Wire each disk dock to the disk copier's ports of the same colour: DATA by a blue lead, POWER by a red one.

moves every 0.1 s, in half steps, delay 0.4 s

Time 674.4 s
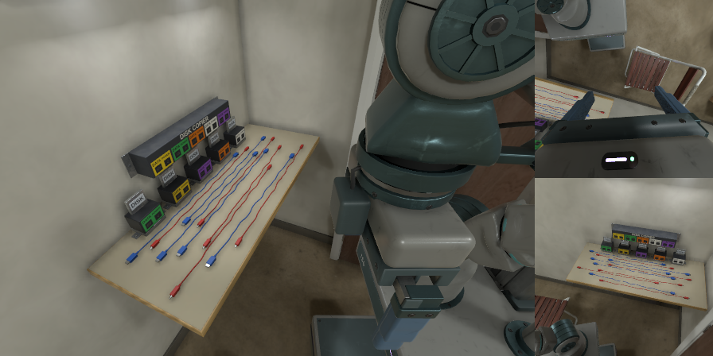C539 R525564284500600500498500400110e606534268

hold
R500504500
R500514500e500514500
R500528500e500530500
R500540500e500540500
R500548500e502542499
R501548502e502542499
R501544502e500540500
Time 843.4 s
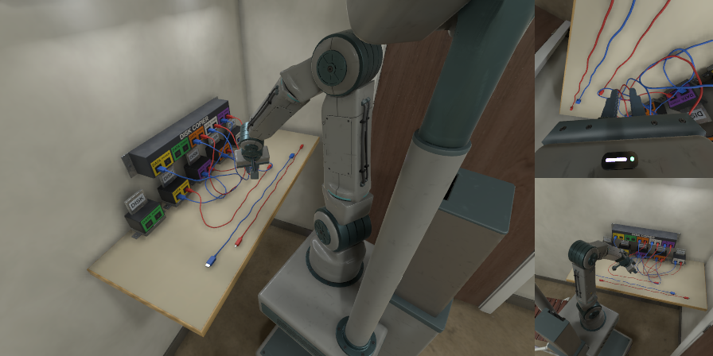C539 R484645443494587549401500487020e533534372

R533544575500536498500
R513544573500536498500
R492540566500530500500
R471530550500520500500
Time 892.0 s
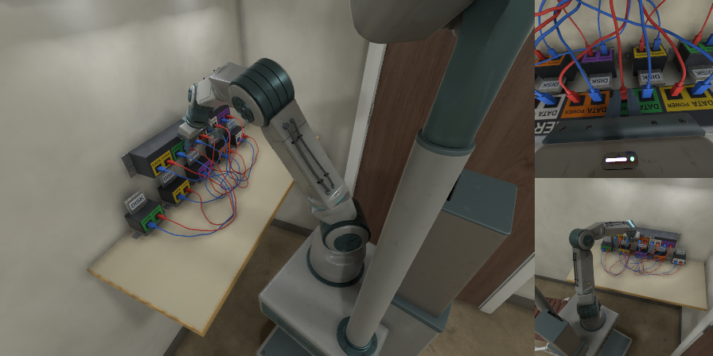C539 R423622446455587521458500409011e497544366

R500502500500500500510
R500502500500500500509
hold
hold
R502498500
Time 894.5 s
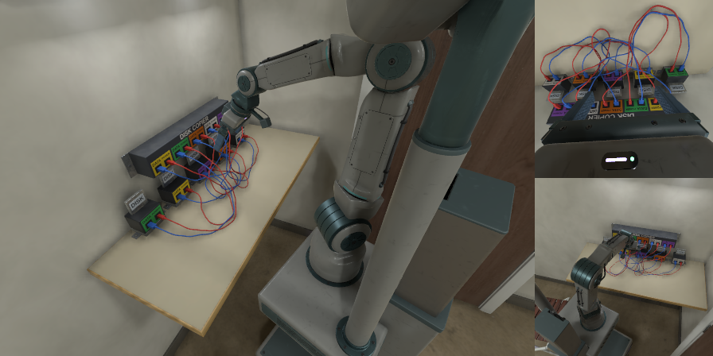C539 R462607432454586521458500409110e559534370

hold
hold
hold
hold
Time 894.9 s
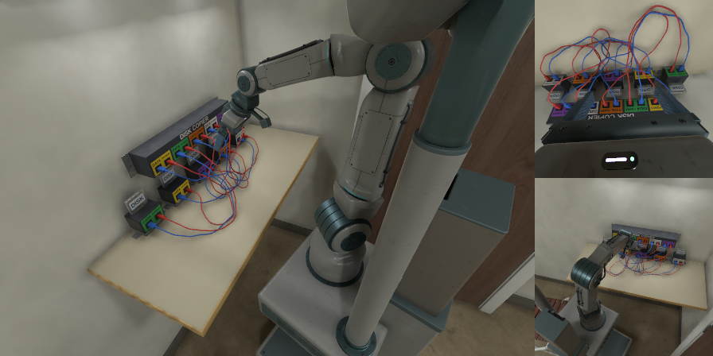C539 R462607432454586521458500409110e559534370

hold
hold
hold
hold
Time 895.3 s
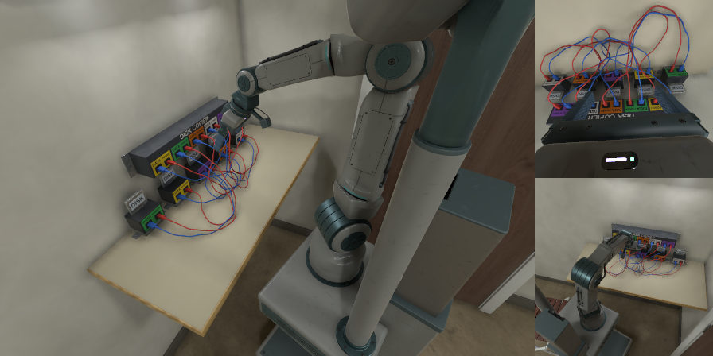C539 R462607432454586521458500409110e559534370

done
